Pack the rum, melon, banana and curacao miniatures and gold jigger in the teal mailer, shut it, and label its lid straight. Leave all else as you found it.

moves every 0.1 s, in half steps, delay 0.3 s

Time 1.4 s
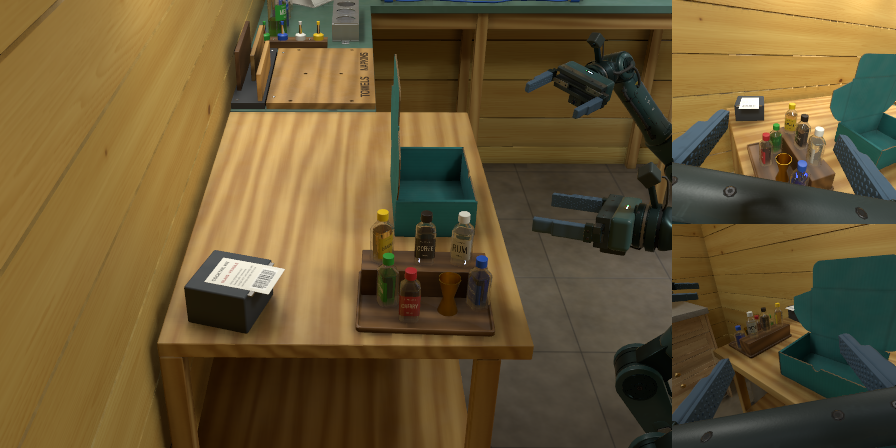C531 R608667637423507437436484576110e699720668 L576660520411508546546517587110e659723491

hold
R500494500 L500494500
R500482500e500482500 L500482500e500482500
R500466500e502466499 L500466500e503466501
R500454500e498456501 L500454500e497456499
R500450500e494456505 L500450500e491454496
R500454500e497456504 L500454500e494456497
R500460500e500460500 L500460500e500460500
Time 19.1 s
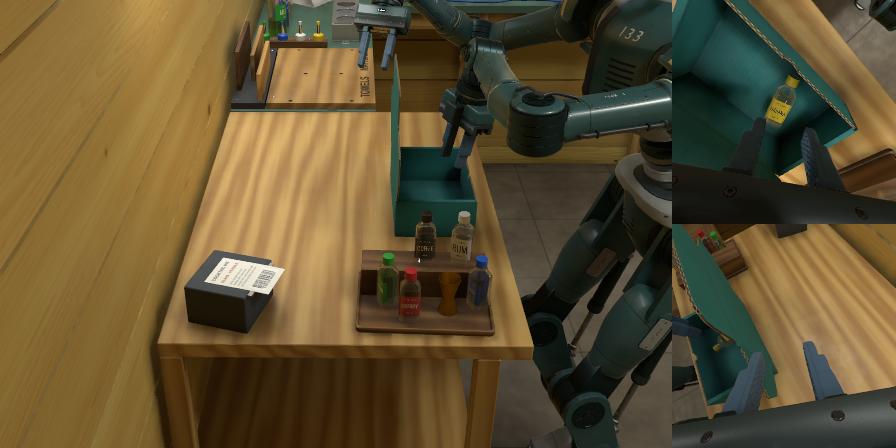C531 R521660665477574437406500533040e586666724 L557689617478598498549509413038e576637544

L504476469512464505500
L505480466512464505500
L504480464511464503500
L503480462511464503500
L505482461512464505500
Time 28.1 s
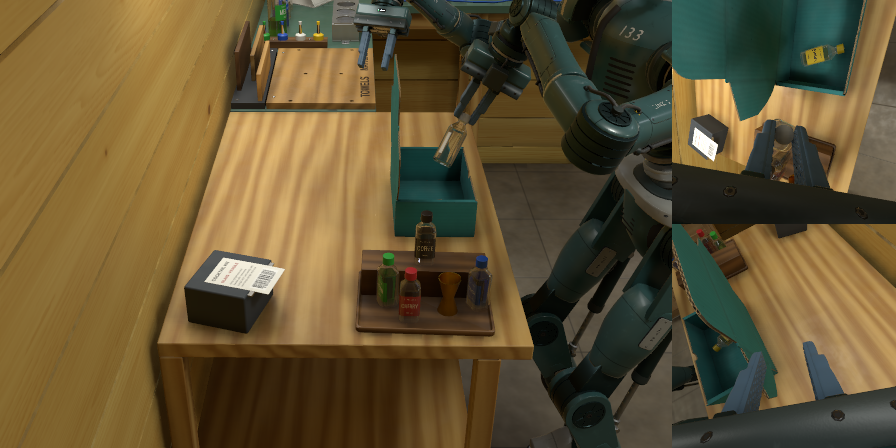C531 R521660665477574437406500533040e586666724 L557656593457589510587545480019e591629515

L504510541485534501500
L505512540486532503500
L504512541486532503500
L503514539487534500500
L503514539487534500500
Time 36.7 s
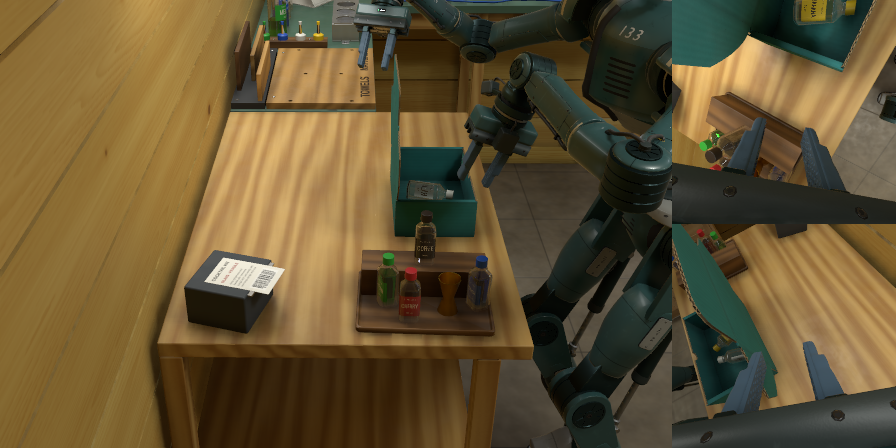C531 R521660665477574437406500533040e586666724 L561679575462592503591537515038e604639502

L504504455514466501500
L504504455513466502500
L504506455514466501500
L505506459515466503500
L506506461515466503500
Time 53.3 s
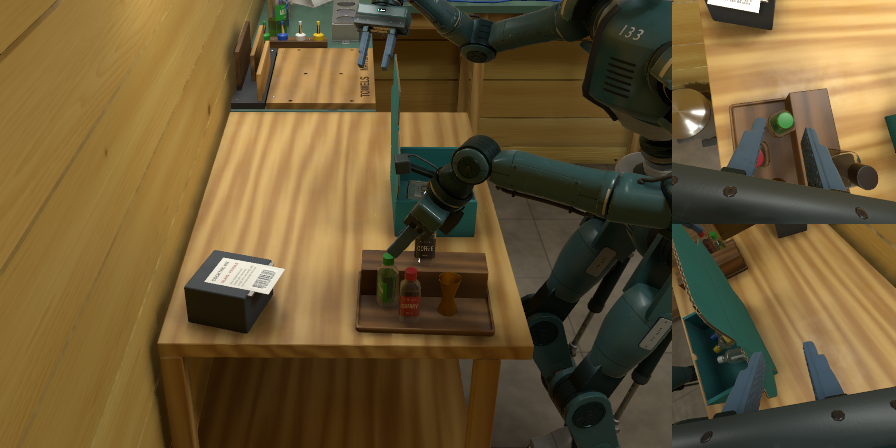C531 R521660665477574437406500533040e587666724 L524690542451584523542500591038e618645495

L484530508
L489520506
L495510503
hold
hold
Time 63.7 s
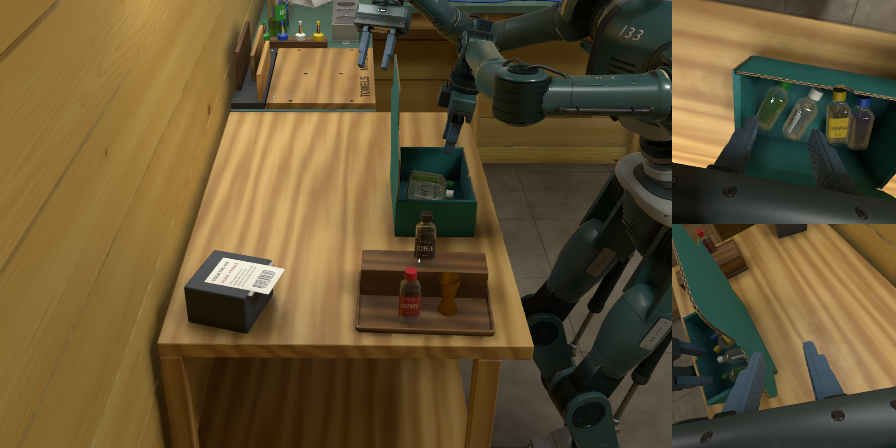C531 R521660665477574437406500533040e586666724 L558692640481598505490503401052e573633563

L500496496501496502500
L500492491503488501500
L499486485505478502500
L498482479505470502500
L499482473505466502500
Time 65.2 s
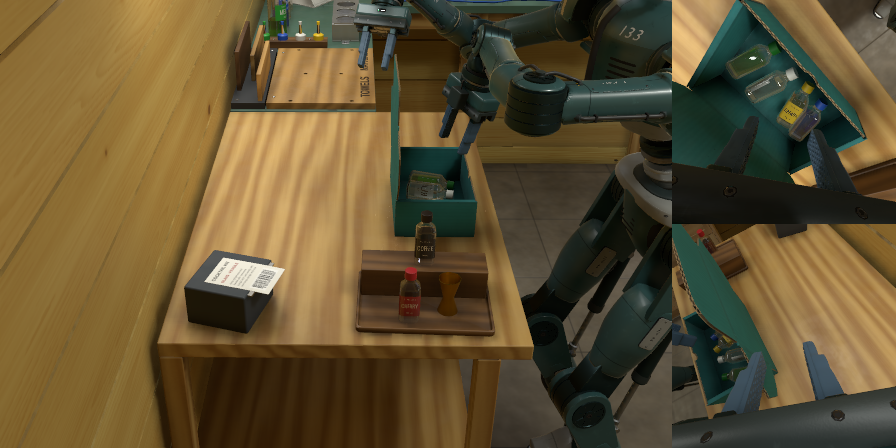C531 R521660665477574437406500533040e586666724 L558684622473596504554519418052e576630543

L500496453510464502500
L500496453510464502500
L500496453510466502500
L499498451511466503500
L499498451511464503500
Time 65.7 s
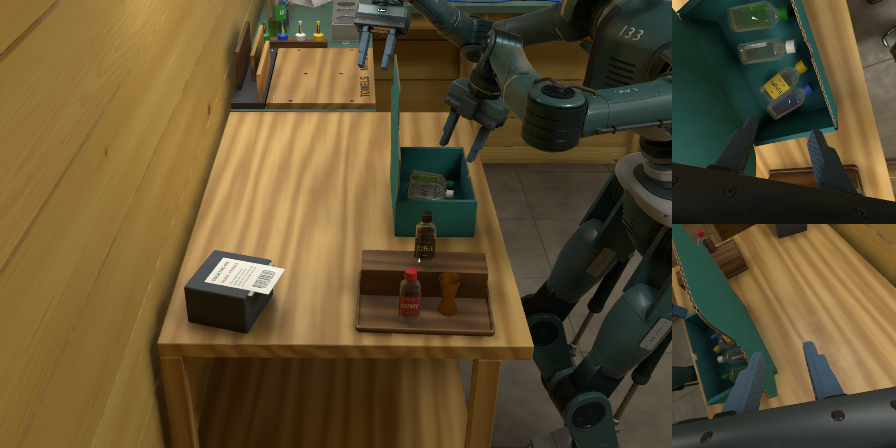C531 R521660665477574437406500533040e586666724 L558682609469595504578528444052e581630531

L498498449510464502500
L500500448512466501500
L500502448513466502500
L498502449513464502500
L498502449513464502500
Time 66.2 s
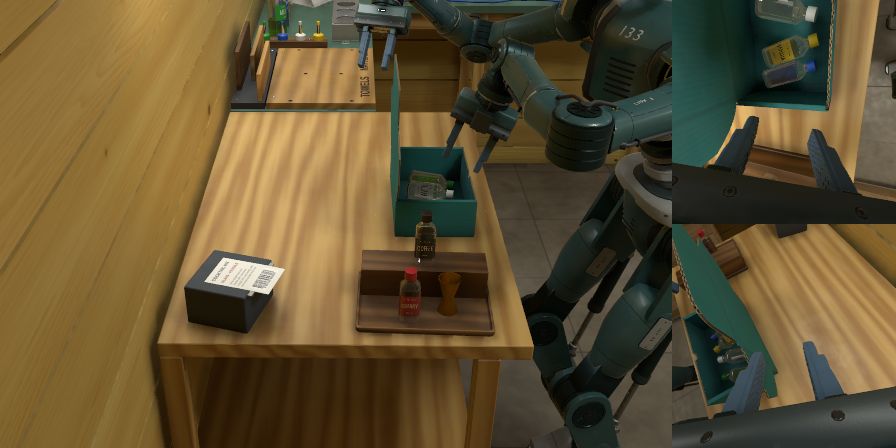C531 R521660666477574437406500533040e586666724 L558681595466594503591534476052e588633518

L498502449513466502500
L497504447513466502500
L497504447514466504500
L498506449514466504500
L498508449513466502500
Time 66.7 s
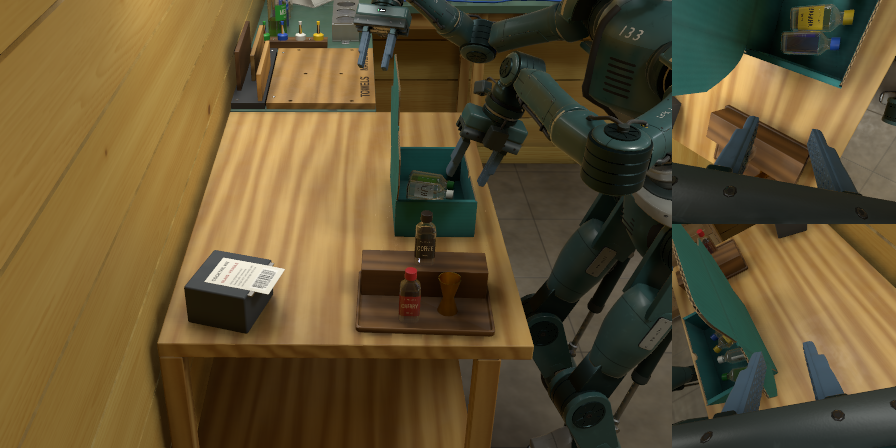C531 R521660665477574437406500533040e586666724 L558682581462593503592537511052e599635506

L495506448514466501500
L495508448515466503500
L496508450515466503500
L496510450515466503500
L494510451515466503500
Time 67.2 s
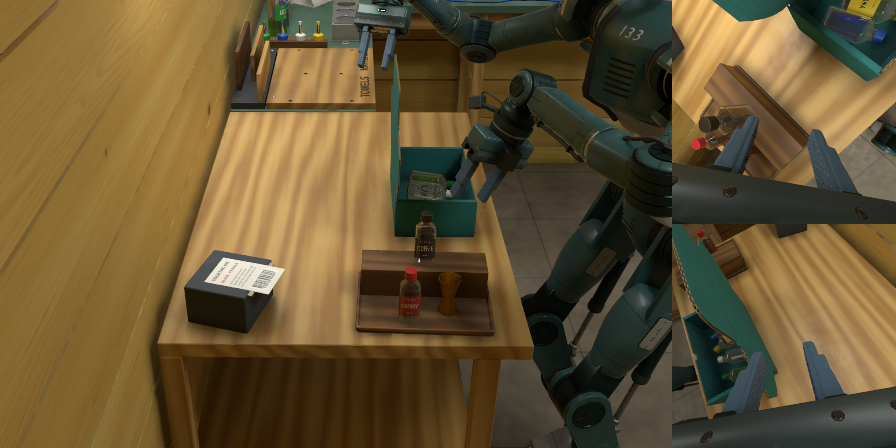C531 R521660666478574437406500533040e586666724 L557683567459591502581536546052e612638497

L494510451515466503500
L493512452515466503500
L494514454515468503500
L493514456516468505500
L492514459516466505500
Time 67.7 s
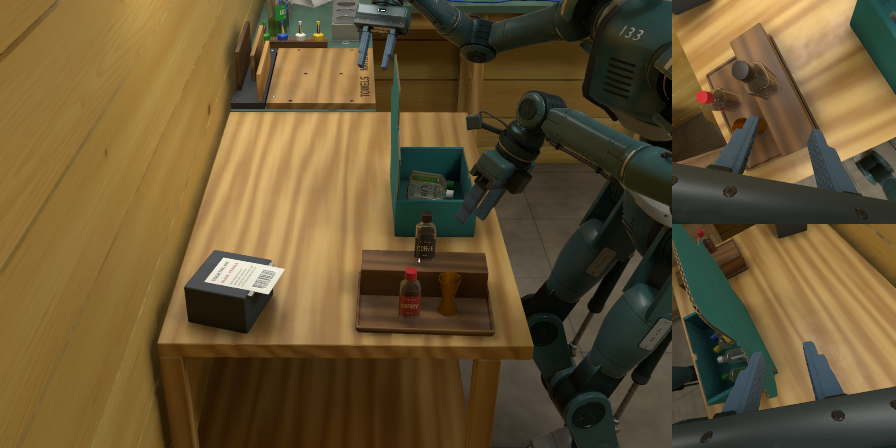C531 R521660665477574437406500533040e586666724 L556686553455589502560529574052e625639491

L490514464518466504500
L490516469518468504500
L488518473518468504500
L488520477517468502500
L489520483517470502500
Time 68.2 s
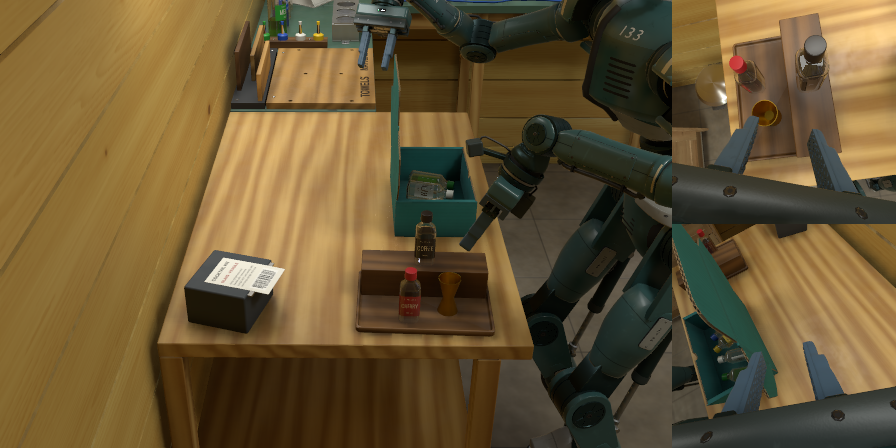C531 R521660665477574437406500533040e586666724 L554690543451587501536519592052e633639489

L487518489516472505500
L491514491511478503500
L493508495508486503500
L497504499
L500502500
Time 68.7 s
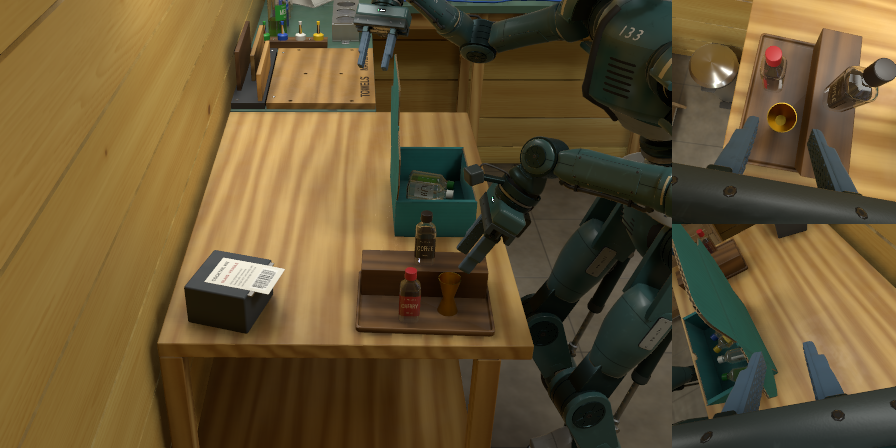C531 R521660665477574437406500533040e586666724 L550695537447585500505502600052e636641488

hold
hold
L496508500
L489518501
L484528499
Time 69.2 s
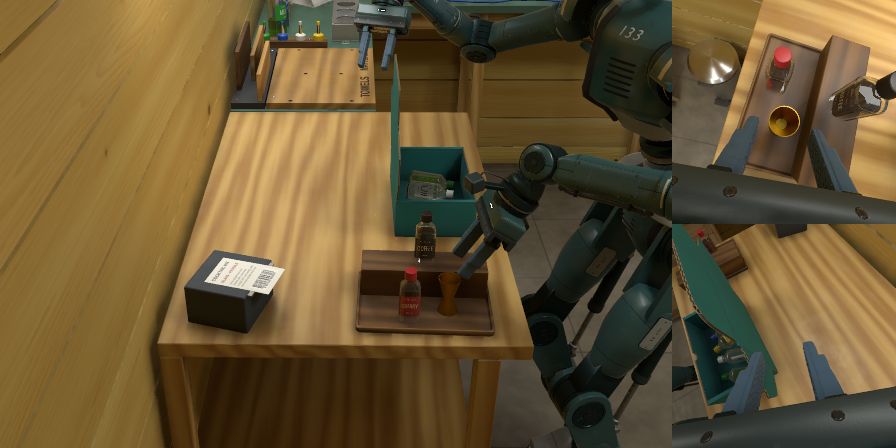C531 R521660665477574437406500533040e586666724 L550696537447585500500500600052e636641488

L481532499e480506506
L483528502
L487518500
L496510500
hold
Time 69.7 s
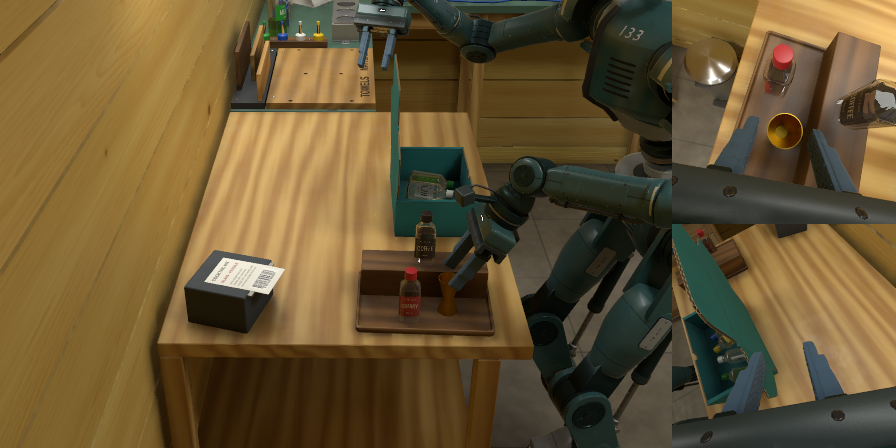C531 R521660665477574437406500533040e586666724 L546703537447585500501500600052e632643489

hold
L500500500500500500496
hold
L500500500500500500496
hold
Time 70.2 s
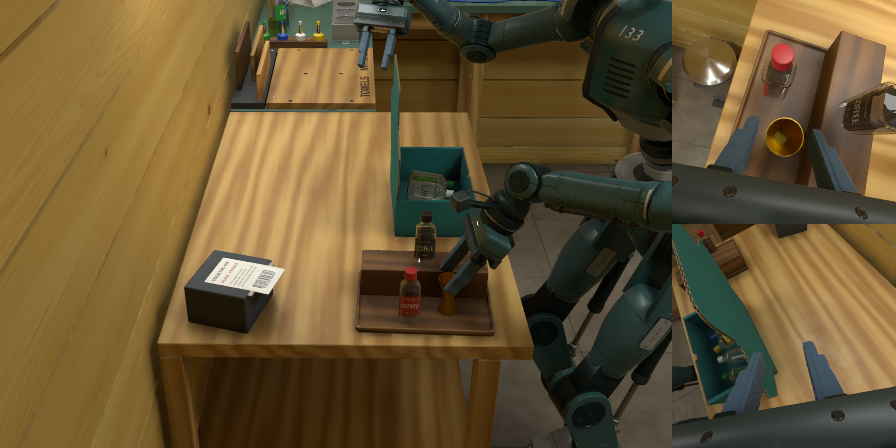C531 R521660665477574437406500533040e586666724 L545704537447585501501500600048e631644490

L500500500500500500496
hold
L500500500500500500496
hold
L500500500500498500496
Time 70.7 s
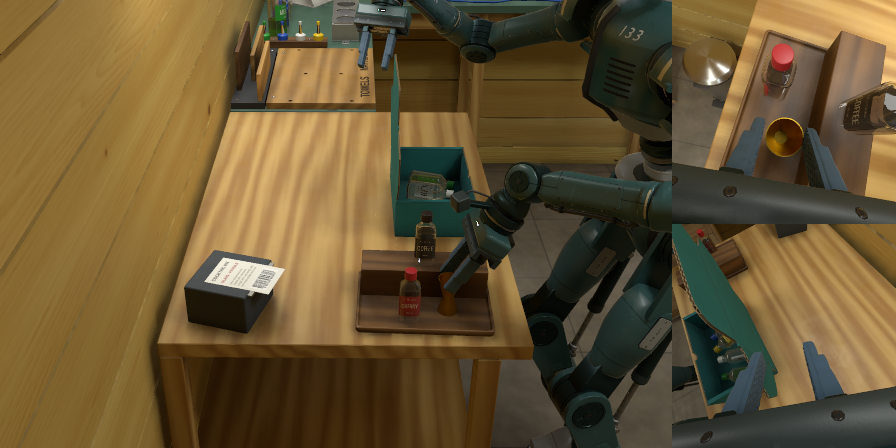C531 R521660665477574437406500533040e586666724 L545704537447585501501500600040e631644490

hold
L500500500500500500496
L500500500500502500505
hold
hold
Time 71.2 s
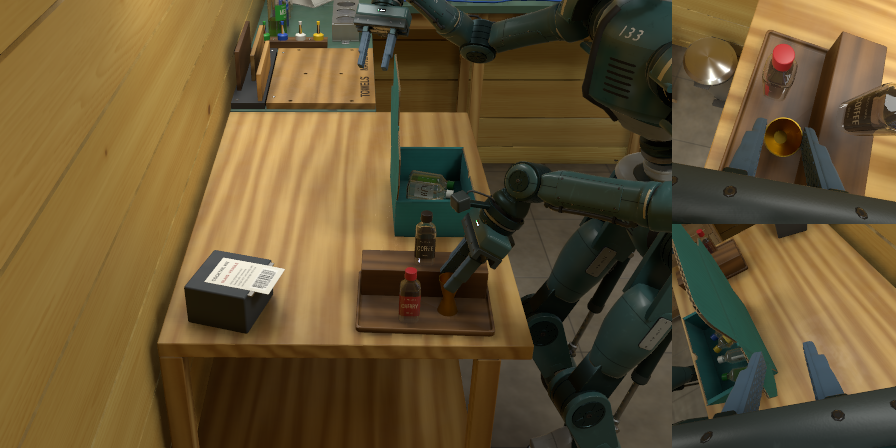C531 R521660665477574437406500533040e586666724 L545704537447585500500500600037e631644490

L500484500
L500466500
L501442502
L504426507499500498500
L510418524498504496500
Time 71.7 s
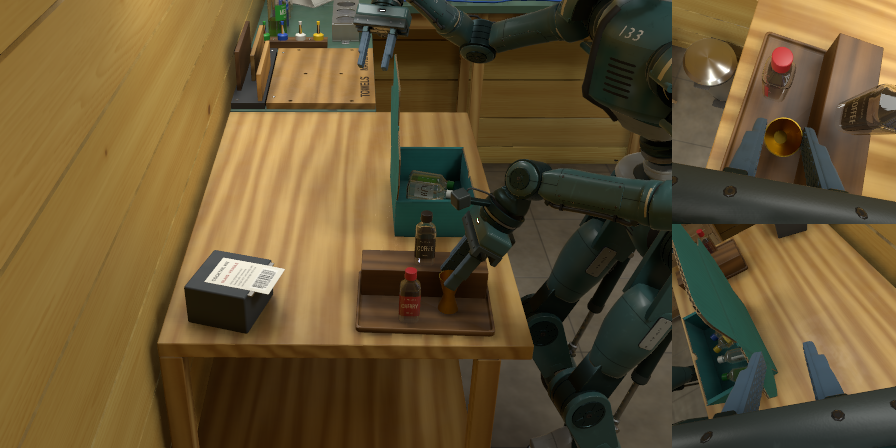C531 R521660665477574437406500533040e586666724 L545701537447585500500500600036e631643489

L519424544498508496500
L525444568498508496500
L525466586500508496500e443494521
L517480597501508497500e431500527
L508484602500506500500e419502536
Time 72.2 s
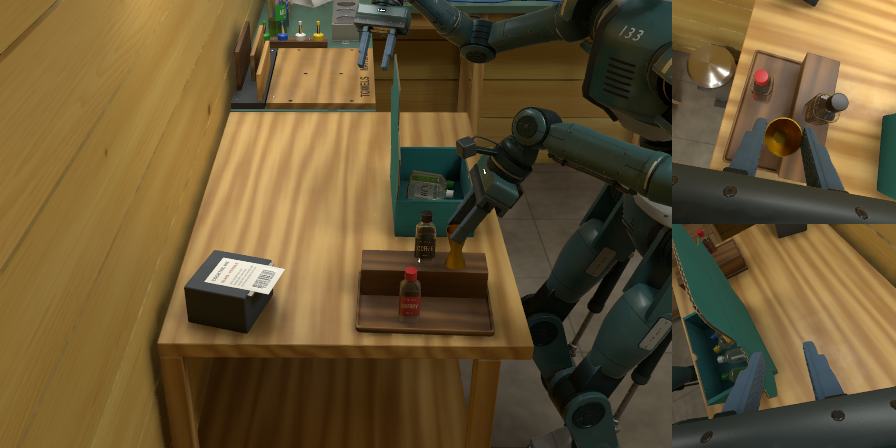C531 R521660665477574437406500533040e586666724 L549682546449586502505501600036e627639490

L497486601501506502500e412502548
L491488602501506502500
L488490601501506502500
L486490602501506502500
L486492602501506502500
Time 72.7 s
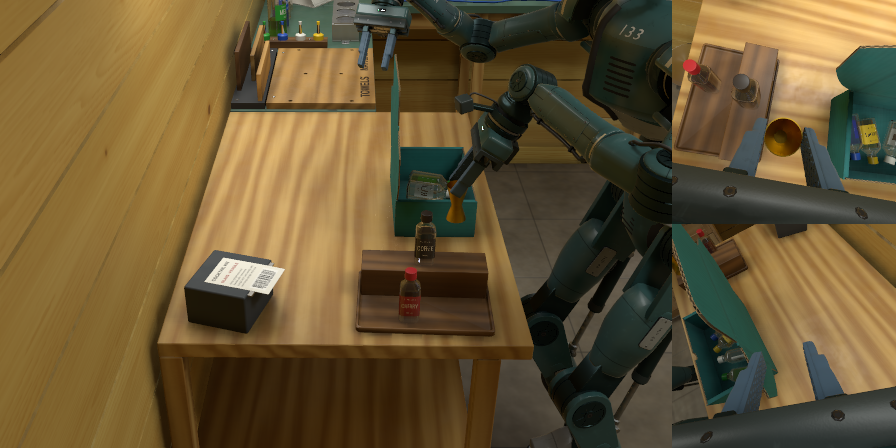C531 R521660665477574437406500533040e587665724 L550677574449586505511501599036e605639502

L486494602501506502500
L485496601501506502500e440492588
L485496601501506502500
L486496602503506501500
L487502600503506501500
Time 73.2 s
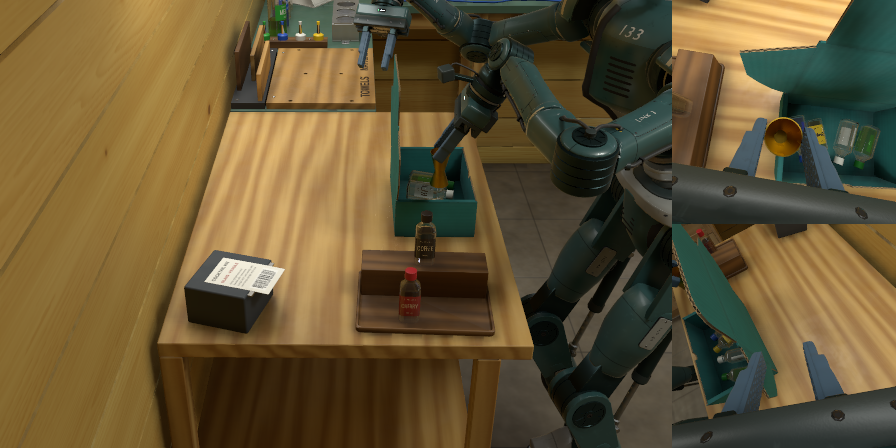C531 R521660665477574437406500533040e586666724 L546675601448585508516501599036e585639524

L487522583503506501500
L491536564503506501500
L495526534
hold
hold
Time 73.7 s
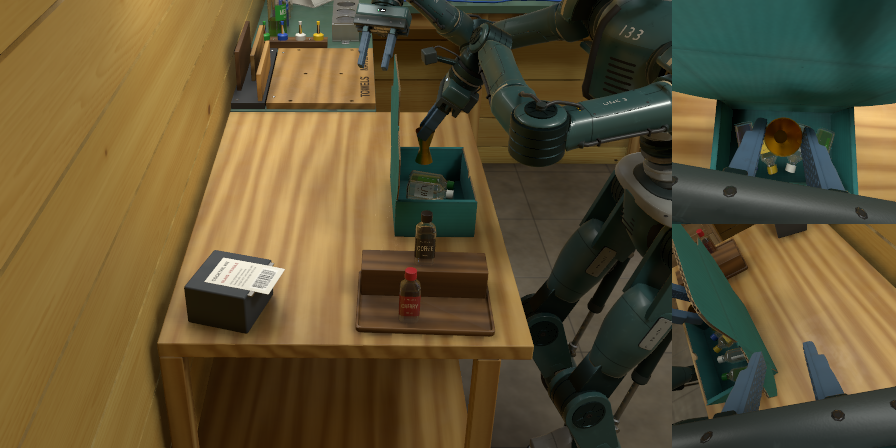C531 R521660666477574437406500533040e586666724 L542679626448585511521500598036e576641545

hold
L497514499
L494530501
L488552502
L483568502
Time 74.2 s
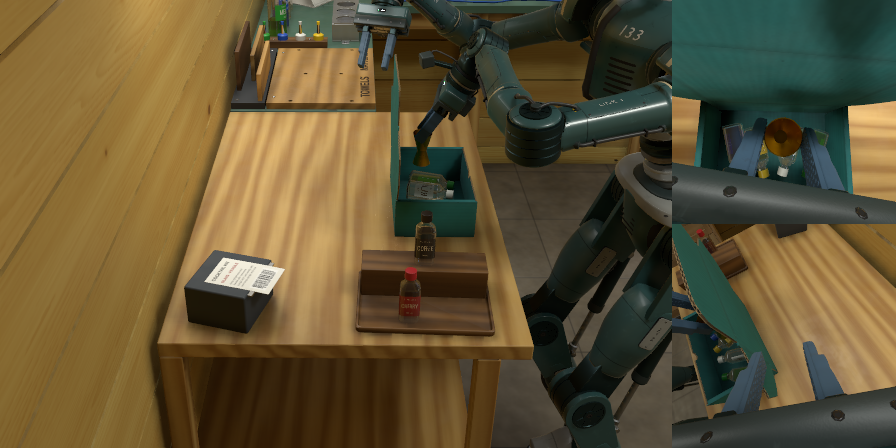C531 R521660665477574437406500533040e586666724 L542681627448585512522499598036e576642546

L485572501500498500500
L489564501
L494552501
L498540501
L500528500
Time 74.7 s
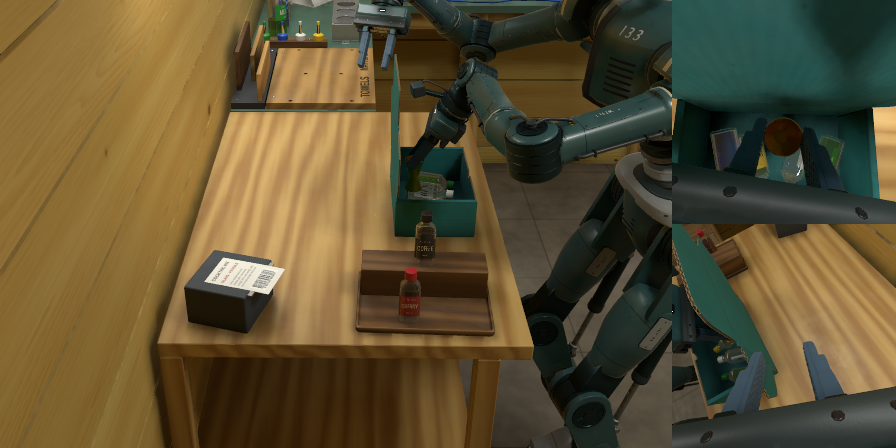C531 R521660665477574437406500533040e586666724 L538698627448585512521500598036e577651547

L500516500500500500518
L500508500
hold
hold
hold
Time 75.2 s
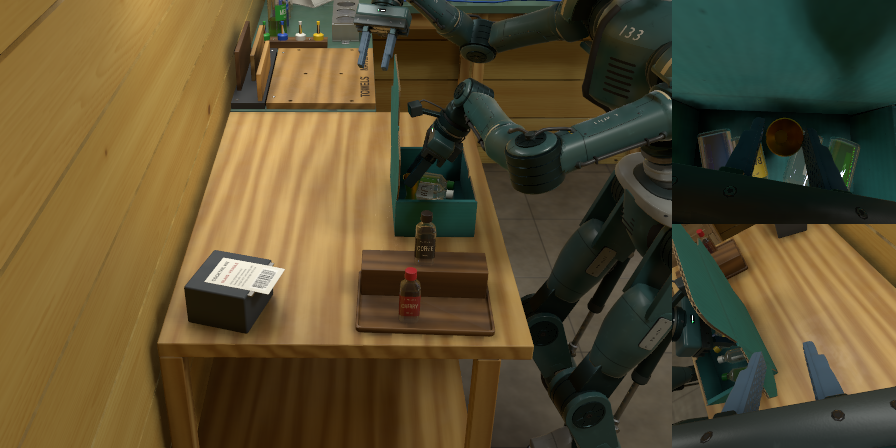C531 R521660665477574437406500533040e586666724 L538705627448585512521499598049e578655547

hold
L502490499e497488499
L505478497
L512462496
L516446496498502501496
L523434492496508497500
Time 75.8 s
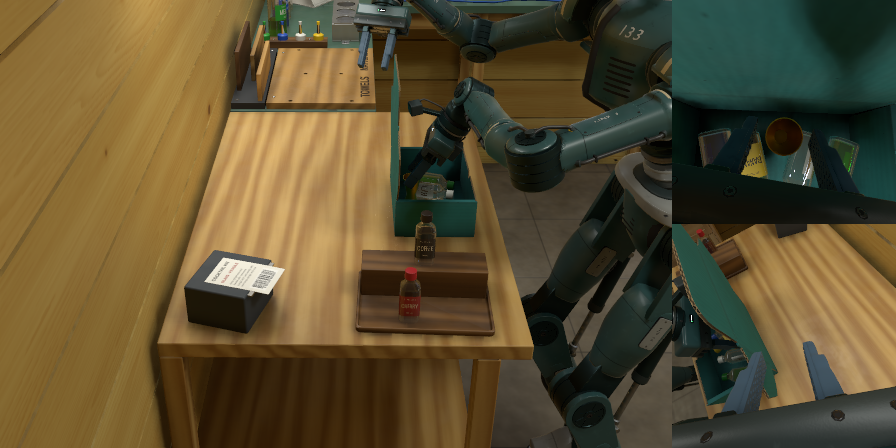C531 R521660665478574437406500533040e587665724 L538703627448585512521499598054e578653547

L528432485495518494496
L530444471494526492496
L529458456494530492496
L527472443495532491496
L525480437495532491496
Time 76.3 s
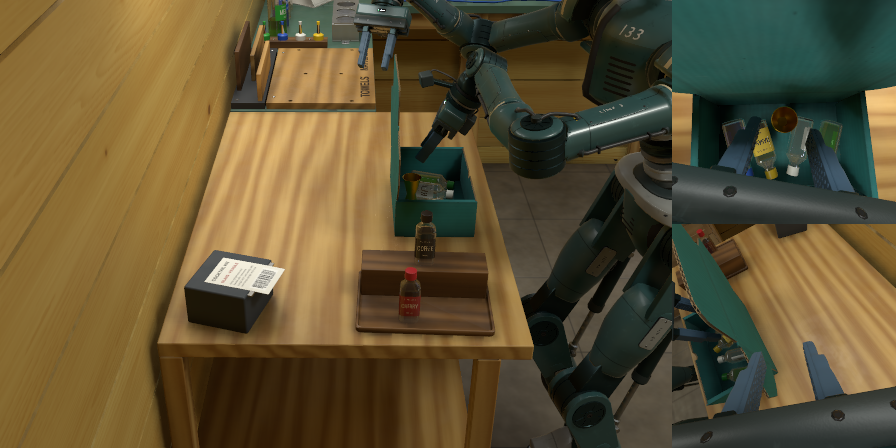C531 R521660666477574437406500533040e587666724 L545686623453587515533502594046e578644541

L525486435495532491500
L524490433495534491500
L523492432496534493500
L523494432497534495500
L520496435500532496500
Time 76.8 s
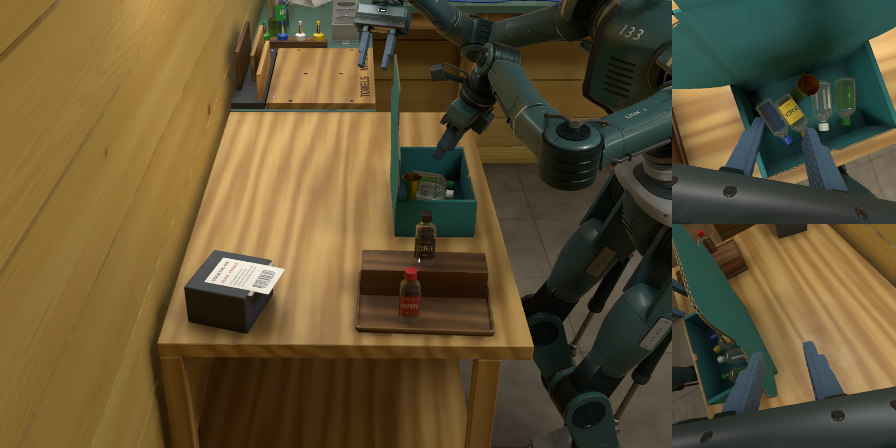C531 R521660666477574437406500533040e587666724 L552681606466591523561502579040e587640521

L518498443500526496500e549492447
L509498466501516497500
L503498489499506498500
hold
hold
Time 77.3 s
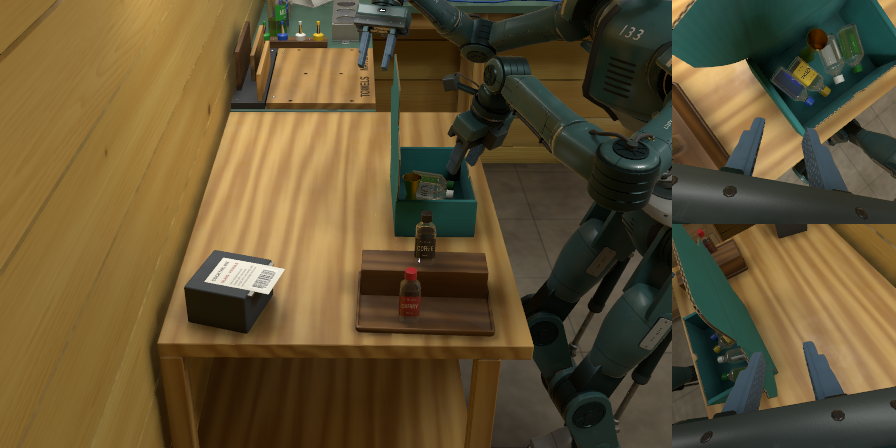C531 R521660665477574437406500533040e587666724 L557680591477592530579500561040e599639506

hold
hold
B497499495
B488499481
L501500502 B476499464
B470499456
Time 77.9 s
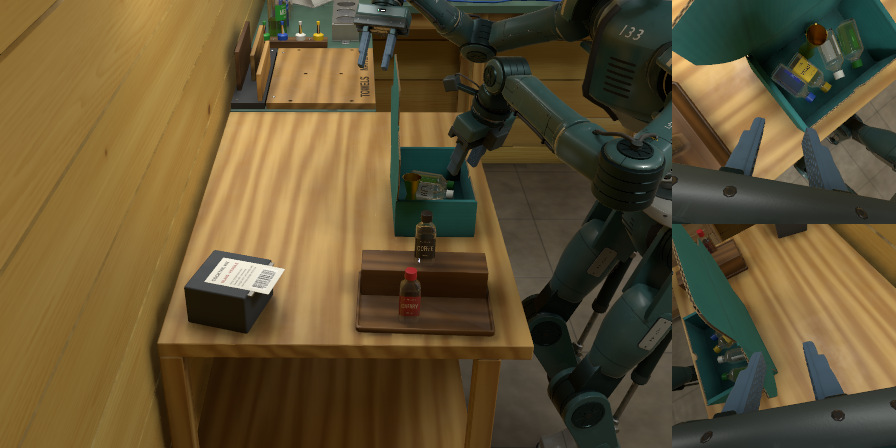C531 R521660666477574437406500534040e587666725 L558680591477593530580500561040e599639507

B473499460
B483499475
hold
hold
hold
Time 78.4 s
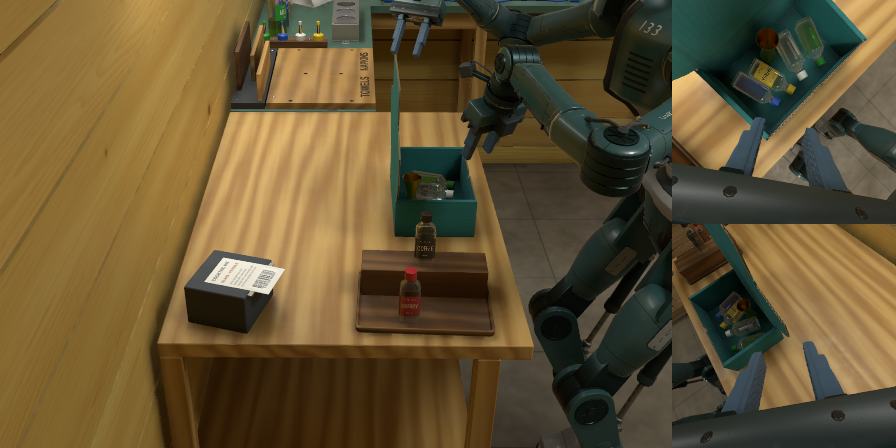C531 R540660685469574440411499545040e611665734 L567679606481593532587500550040e597639516

hold
hold
hold
hold
R493498486512492498490 L473484487496510500496
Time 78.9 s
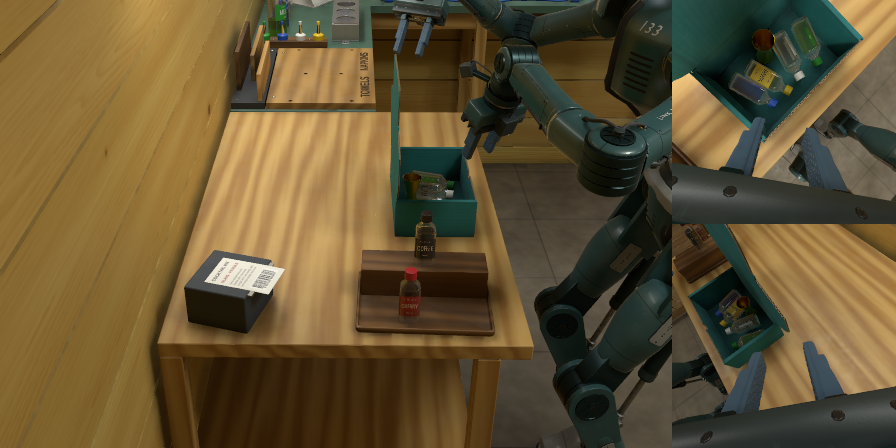C531 R540660685469574441411500546040e614666735 L567680606481593533587500550040e597639517

R485494472523484497500 L445466473491522500500
R480492463529482494500e446448474 L429458463488528499496
R479494461530480493500e450434479 L426458462488530499496
R480494463530478493500e451426476 L424456463490530498500
R480498463529476491500e454430468 L423458461490530498500
R481504465529476491500e458432463 L422462460490530498500
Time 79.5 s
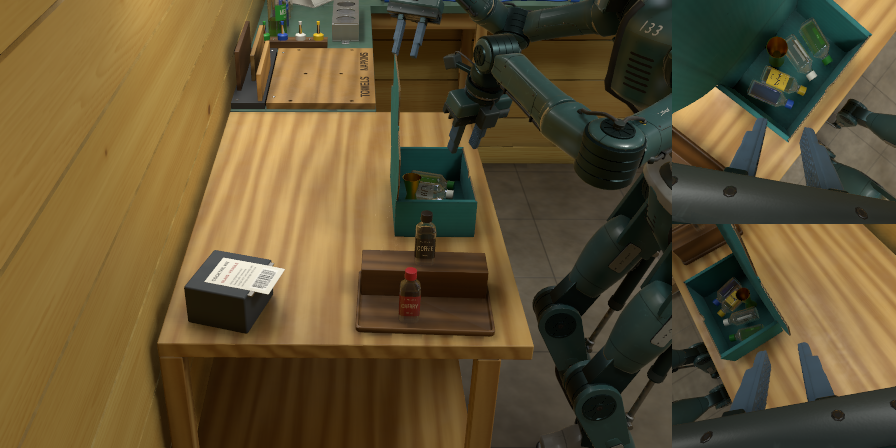C531 R537659679478585451406496535030e603655729 L555673600487595529594502535033e595634519

R483510468527476490500e467440463 L423470461489532497500
R489524479524478490500e472454465 L433492467489530497500
R492534489522480491500e481476469 L448512475492526497497
R497524495513488495500e488488481 L469512485496516500500
hold
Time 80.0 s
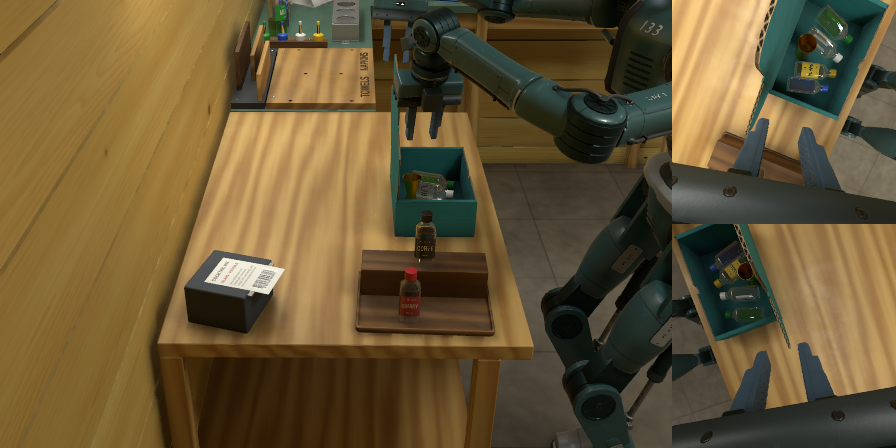C531 R533660670493596471401497513030e594640722 L536663590497597523600501509032e589629527

hold
L501500502498500501500
hold
hold
hold
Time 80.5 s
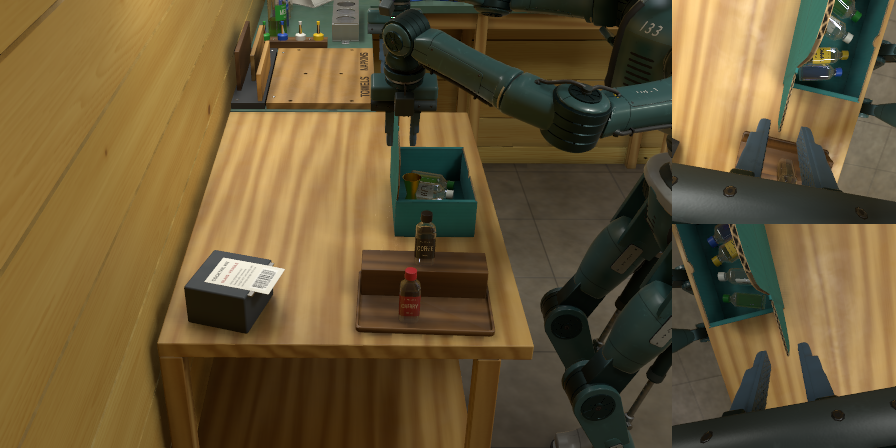C531 R532664669499598481400500504030e591637717 L529664587501598519600500496029e586629532

R499518498500498500500 L499516503
R498536496 L498534505
R497546495500498500500 L497544506
R499544494 L499542507
R500536496 L501532506
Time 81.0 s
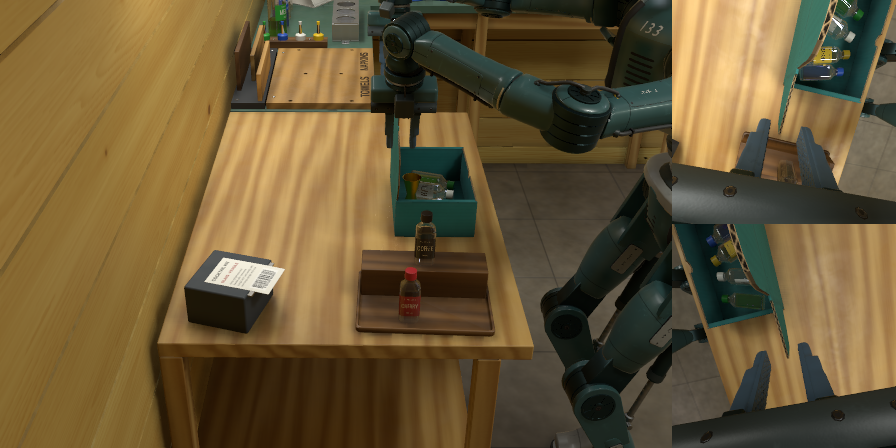C531 R532668668499598481400500503030e592639718 L529668587501598519600500496029e586630533

R500522496 L500520504
R501510497 L499508503
hold
R500500500
R500500500500500500493 L500500500500500500493
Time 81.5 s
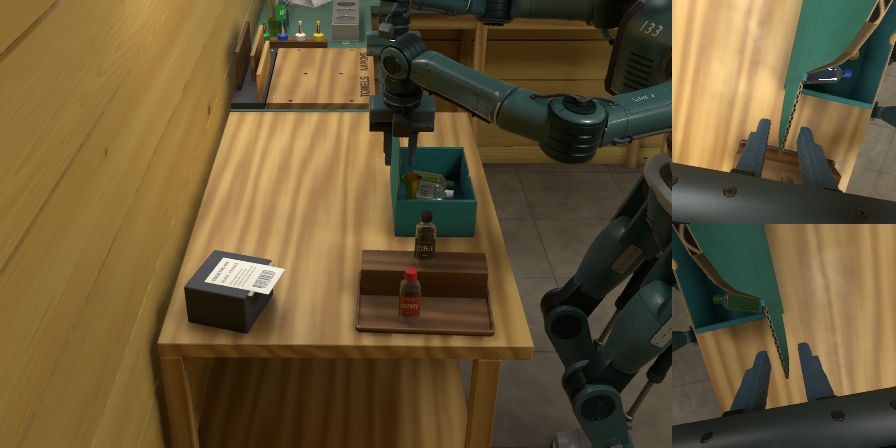C531 R532676667499598481400500502030e592642718 L528675589501598519600500496029e586634533

hold
R500500500500500500493
R500500500500500500493 L500500500500500500493
R500500500500500500493
R500500500500500500494 L500500500500500500494
R500500500500500500495
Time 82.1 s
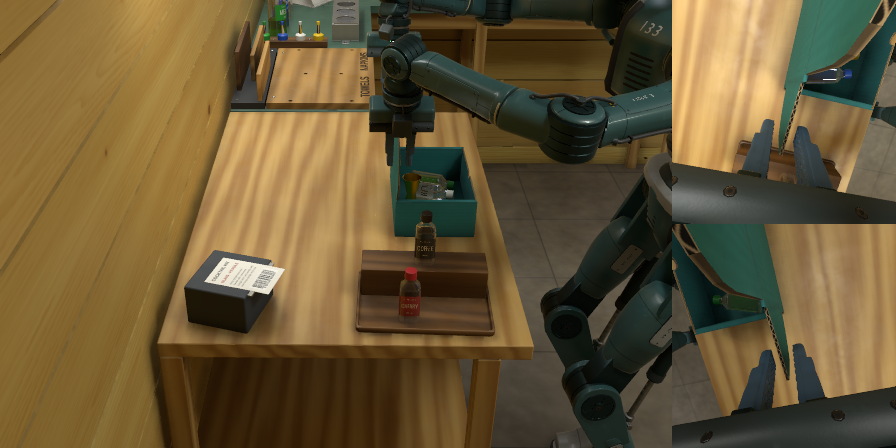C531 R532676667499598481400500502016e592643718 L528676589501598519600500496018e586634533

R500500500500500500497 L502500499500500500497
R500500500500500500497
L499500498500500500497
hold
hold
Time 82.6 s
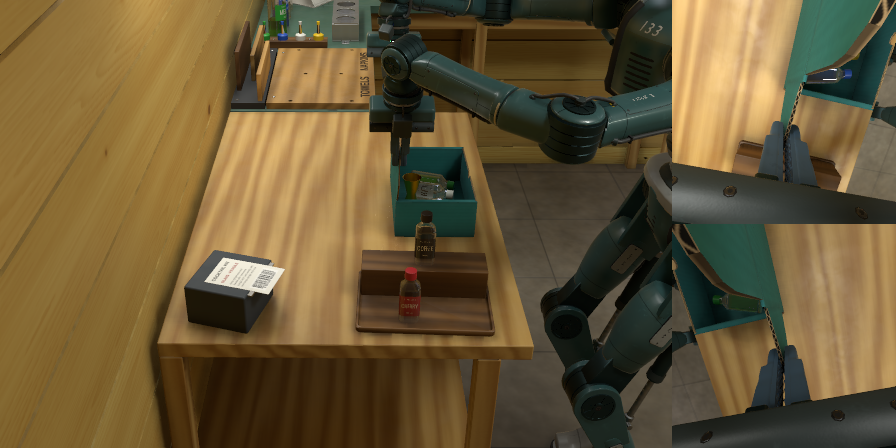C531 R532676667499598481400500502003e592643718 L529676589501598519600500496003e586634533

R500500500500504500497 L502500499500494500504
R504500500500514500500 L506500499500486500500
R509500500500524500500 L511500499500476500500
R512500498500532500504 L513500500500468500500
R514500497500536500500 L514500501500464500500
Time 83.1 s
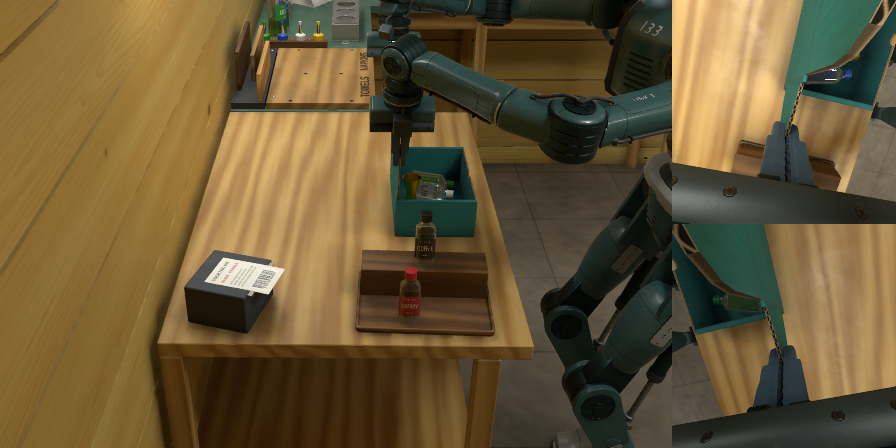C531 R532676667499598481400500504002e592643718 L529676589500598519600500498002e586634532

R514500497500538500500 L515500503499464498500
R513500495499538498500 L514500504501464497500
R513500495499538498500 L514500504499464498500
R512500493500538500500 L514500506500462500500
R512500493500536500500 L514500506500462500500
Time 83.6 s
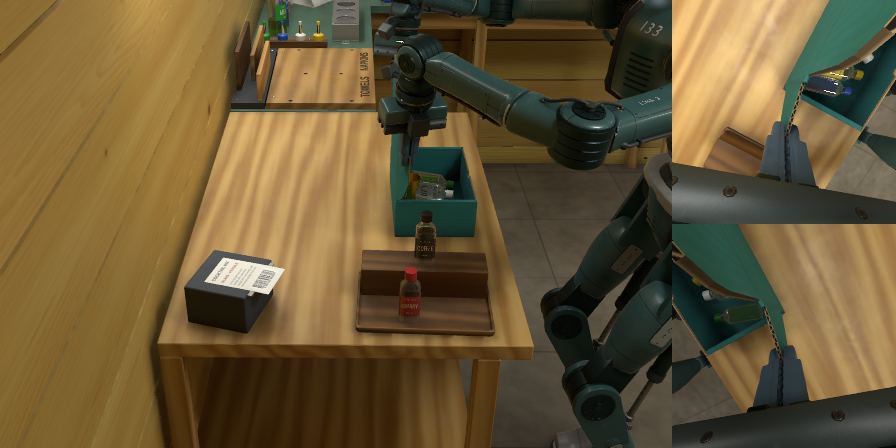C531 R536677666493598482407500536002e595644722 L532676589494598518595500530002e589634528

R511500492500536500500 L514500509499464498500
R511500492500538500500 L512500510499464498500
R512500489500538500500 L512500510500462500500
R512500489499538503500 L515500510501462502500
R512502489500538504500 L515502510502464504500
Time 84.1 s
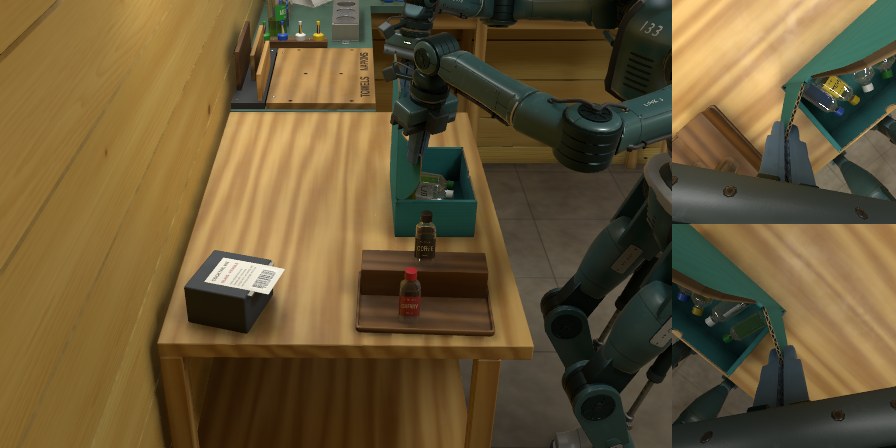C531 R539676664487598485424500565002e596645723 L536676591488598515579500561002e590634526

R512502489500538504500 L515502510502464504500
R511502487498536505500 L514502513503462505500
R513504486499536507500 L514504513502462508500
R513506486498538510500 L515506512503464510500
R513506486498536513500 L515506512505466509500
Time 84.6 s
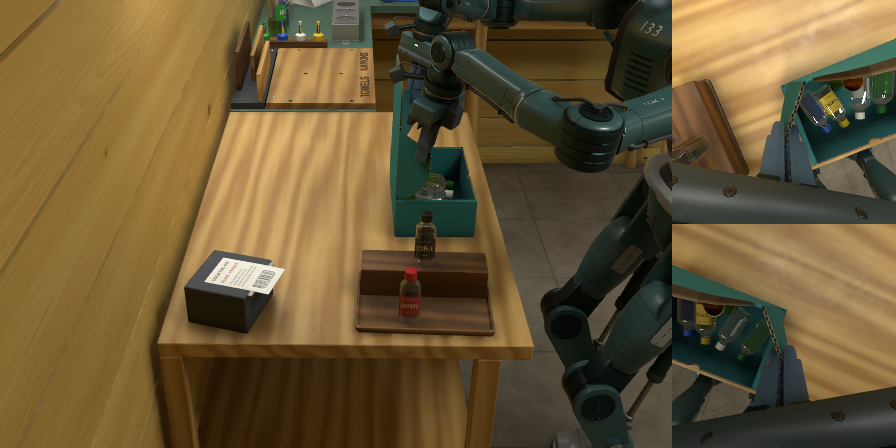C531 R543677660480597491452498587003e596647723 L540676594480597510554502584002e590634526

R514508488498536513500 L515508512506466511500
R514508488496536514500 L515508512507464512500e498496505
R514510488495532516500e501506497 L515510512507466514500e497500504
R514512488494530519500e504524495 L517512511507468517500
R518516491494528523500e507530496 L519516510507472521500
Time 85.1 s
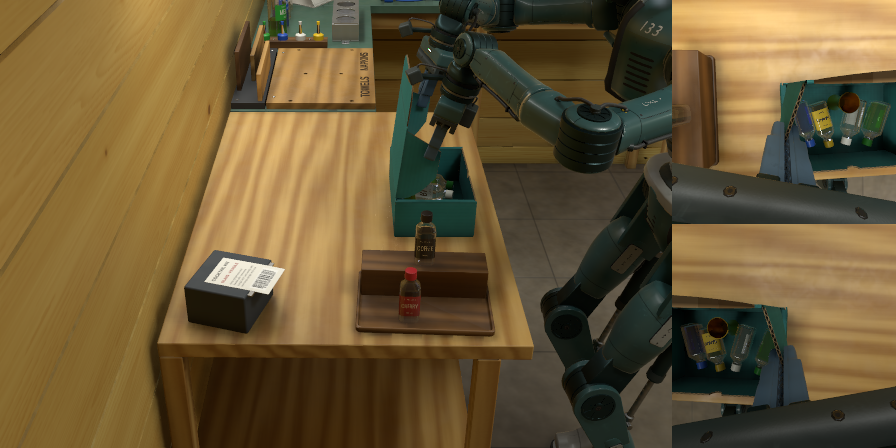C531 R547678656467594497483497599003e596649723 L544678598467594505523503597003e590634526

R519522492496524527500 L520520508509476525500
R520526496496518531500 L522524504509484529500
R520530499499510532500 L522528500505492531500
R519532501502504533500 L520532496502496533500
R518534504503500532500 L520534496499500532500
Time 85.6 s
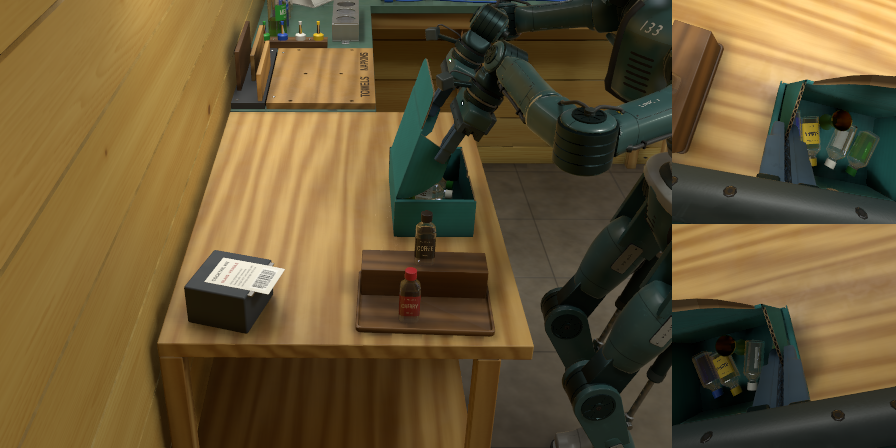C531 R552682653446584502507502600003e599656723 L549681601446584501498498600003e590638526

R516530505505496527500 L518530495499504528500
R511522503506494520500e503482514 L512522493497506520500
R507516505507494514500e479430511 L508516494495506512500
R503508505e480438504
Re492474502 L501504497500500500500
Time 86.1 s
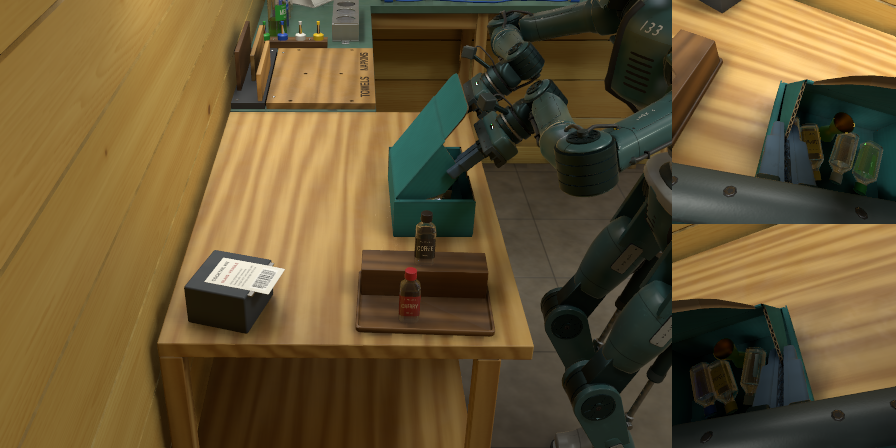C531 R557689653423564502506504600002e603660727 L554689601422563502500497600003e592646525

R500502504
hold
R499502503499502498522 L501502497
hold
hold
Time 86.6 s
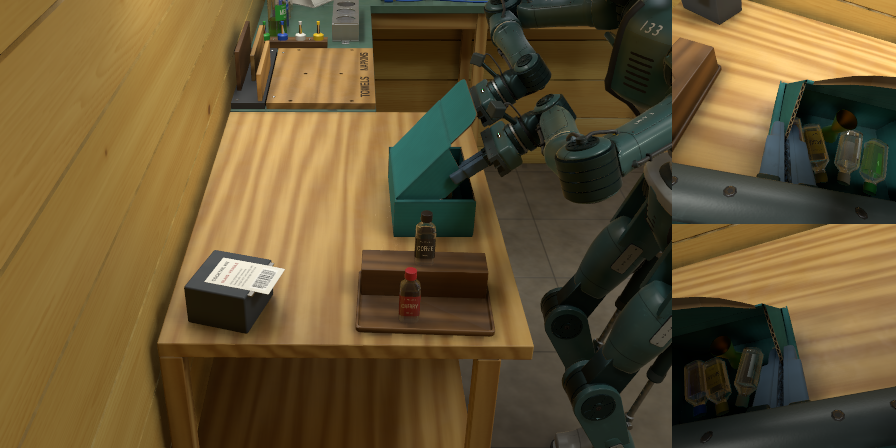C531 R557691654420560501502501600002e601651728 L555690600420559503503499600003e592647525

R500500500
hold
hold
R503498501
R510492502
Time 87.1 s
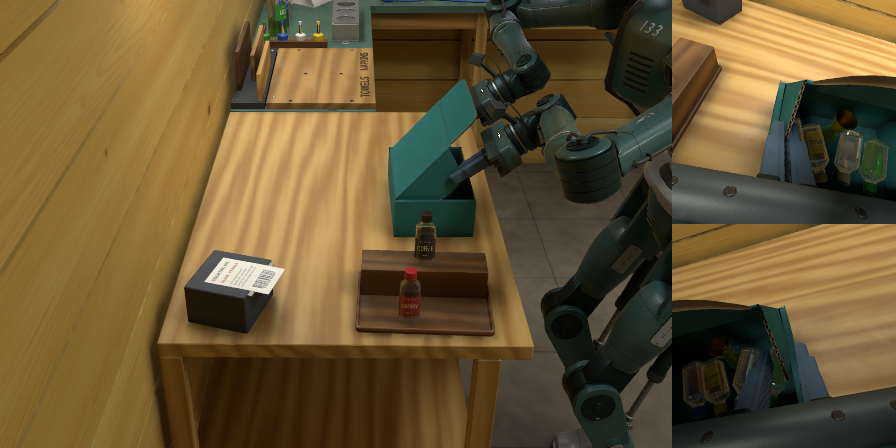C531 R557691654420560502503502600024e601652728 L555690600420560503503499600002e592647525

R520486503500500500516
R530480505498500496500
R532478510492500493500
R522484520484500486500
R510492527477498478500
R503494528472498476500
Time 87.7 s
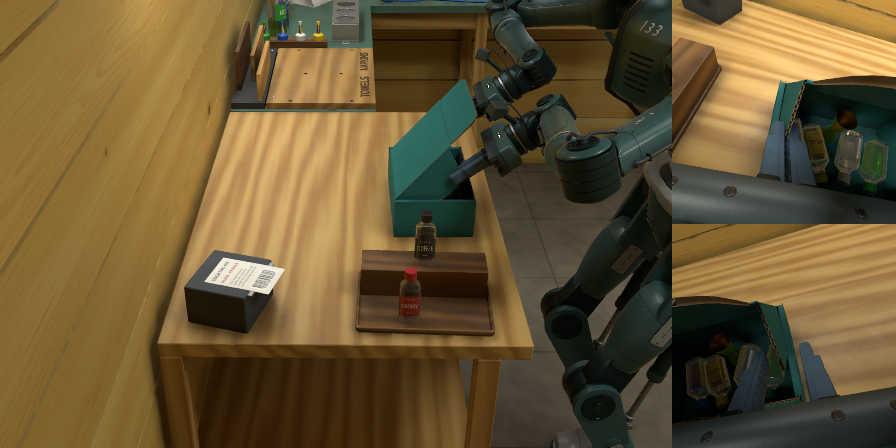C531 R561688655421561501503502600037e602651729 L555690600420560503503499600002e592647525

R503492528471498479500
R502488526469498480500
R499486523467498481500
R498484522468498483500
R500484521468500483500
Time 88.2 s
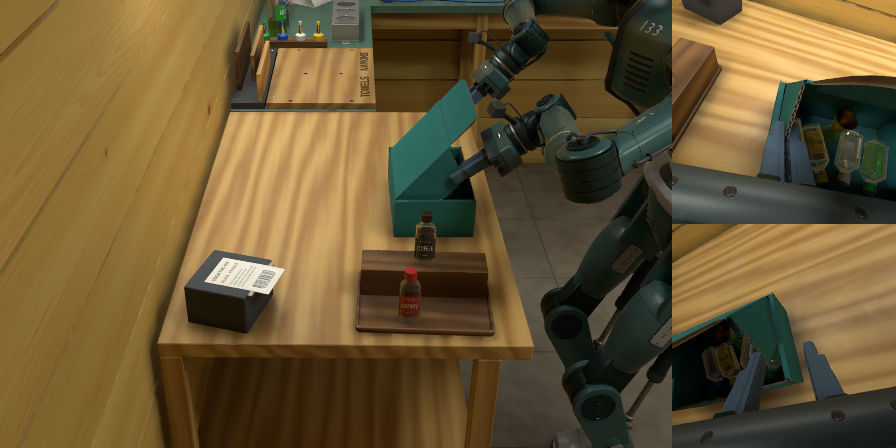C531 R565685662435574484505526597040e619645746 L555690600420560503503499600002e592647525

R500486518467500484500
R500488513467500484500
R500490509467500484500
R501490506467500485500
R502490504467500485500
